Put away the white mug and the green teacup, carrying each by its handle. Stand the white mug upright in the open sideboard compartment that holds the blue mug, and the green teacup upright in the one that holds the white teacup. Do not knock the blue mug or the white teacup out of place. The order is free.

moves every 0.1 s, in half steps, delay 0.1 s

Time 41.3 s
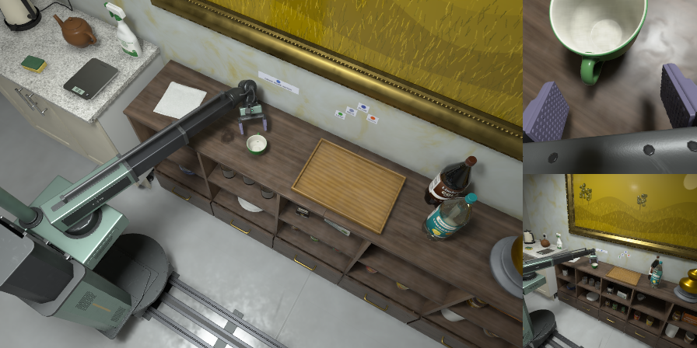C562 R487853493514572432402500481094e462818509

R500518490516496502500
R500510493509500502500
hold
R501502498502500501500
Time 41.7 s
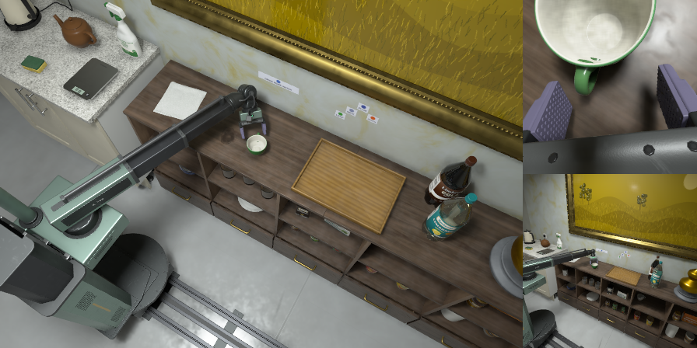C562 R487857491513578439402500479087e462818505

R500500500500500500460
R500500500500500500460
R500500500500500500460
R500500500500500500460
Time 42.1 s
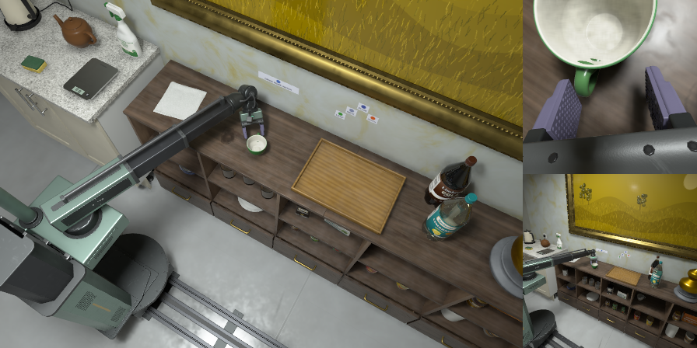C562 R487857491513579439402500479059e462818505

R500500500500500500460
R500500500500500500460
R500500500500500500460
R500500500500500500470
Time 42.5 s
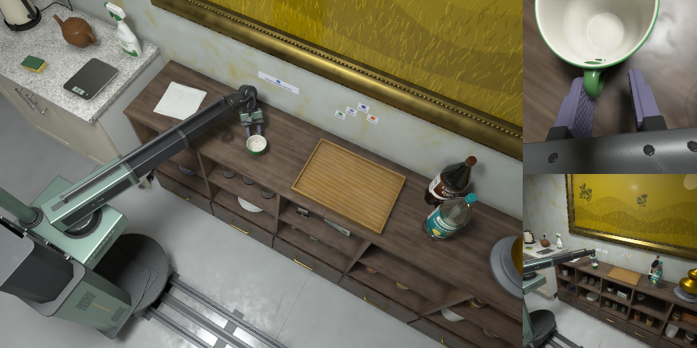C562 R487857491513579439402500479023e462818505

hold
hold
hold
R499496502496500499500
R499490504491500498500
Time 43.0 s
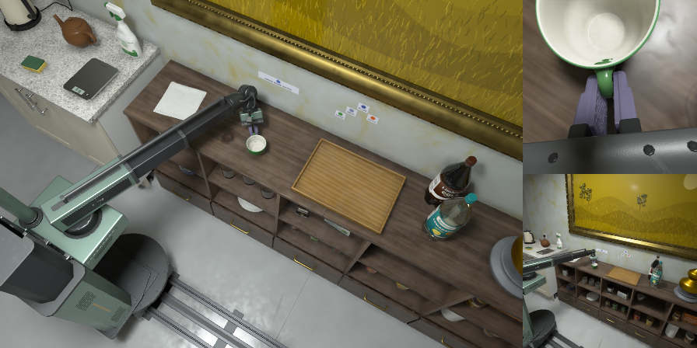C562 R487857491513578439402500479011e462818505

R499482504485500496500
R498478506481500495500
R498480506485500496500
R499484504490500497500
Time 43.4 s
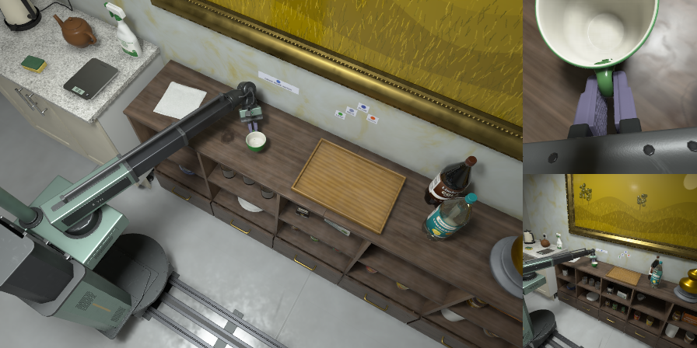C562 R487853492515570430402500479011e461818510

R500490503494500498500
R500496500
R500500500497500500500
hold
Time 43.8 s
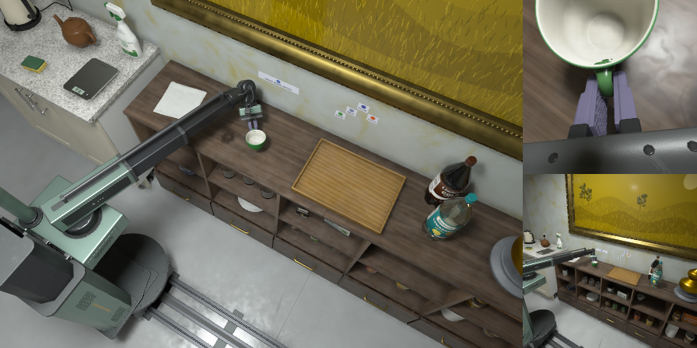C562 R487851493516568428402500479011e461818511

hold
R496498485500494500500
R494498465500488500500
R488498436500478500500
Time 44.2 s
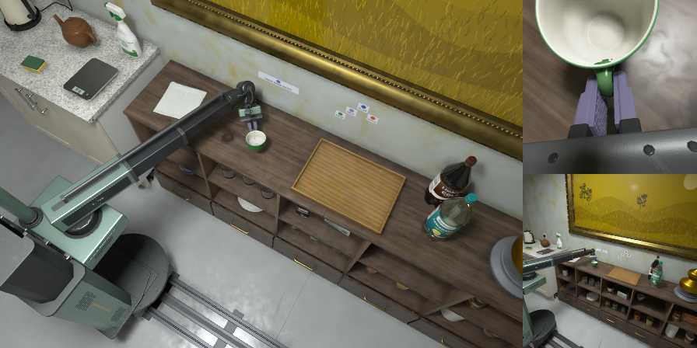C562 R487852490518568429403500476011e460818510

R485498414500470500500
R482498398500466500500
R480498397498464499500
R481498395498462499500
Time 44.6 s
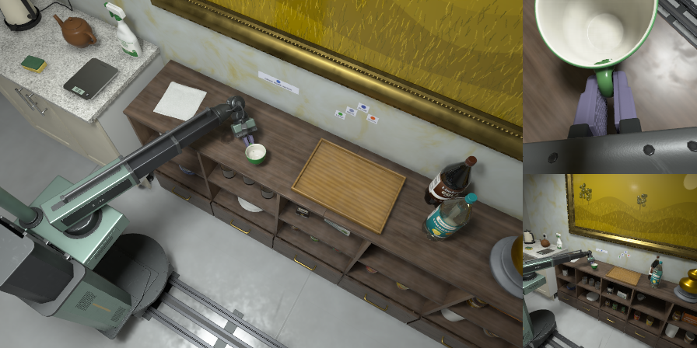C562 R483852471534568435411500454011e449818490

R480498397500462500500
R480498397500464500500
R479498396498464499500
R479498399498464499500
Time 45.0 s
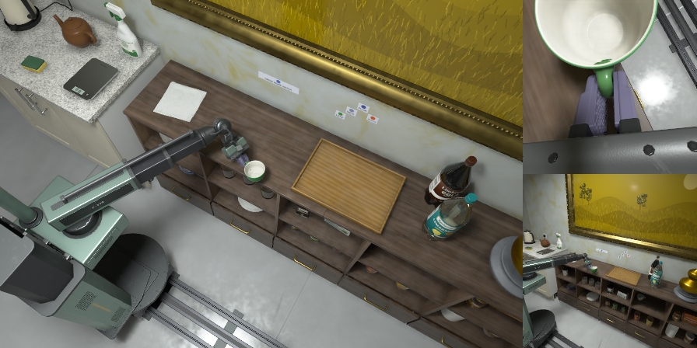C562 R479852448551568448428500430011e435818463

R481500403500466500500
R484498418500472500500
R487498435498478499500
R490498457498484499500
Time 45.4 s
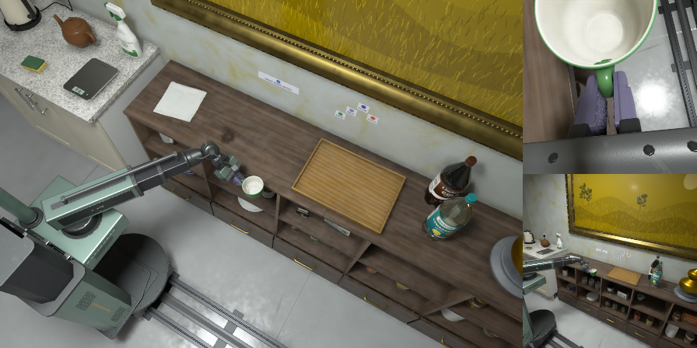C562 R475852427563568463449500414011e421819434

R495498474500490500500
R497498488
hold
hold
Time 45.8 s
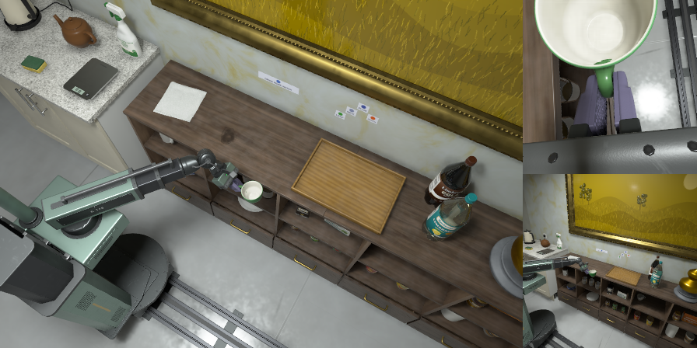C562 R474851423565568465453500412011e419818430

hold
B500499500
B501496500
B501492500
B499486500
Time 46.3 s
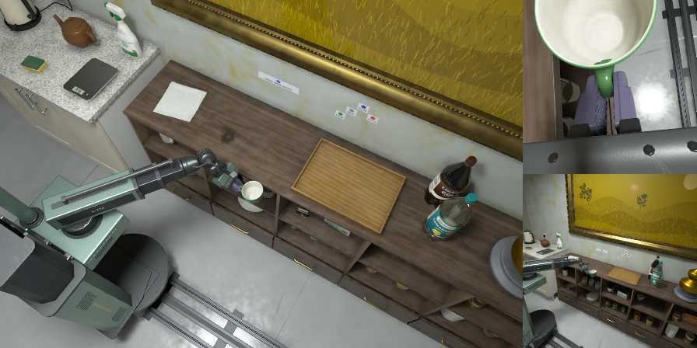C562 R475852423564568465453500412011e420818430

B500479500
B501473500
B500468500
B500463500
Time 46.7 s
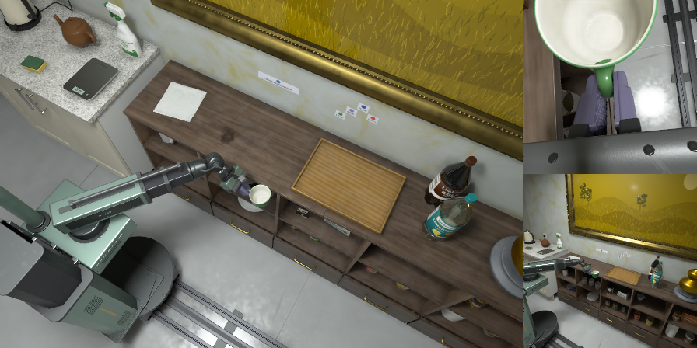C562 R484852418564568465453500412011e428818426

B500458500
B500454499
B500449499
B501445500
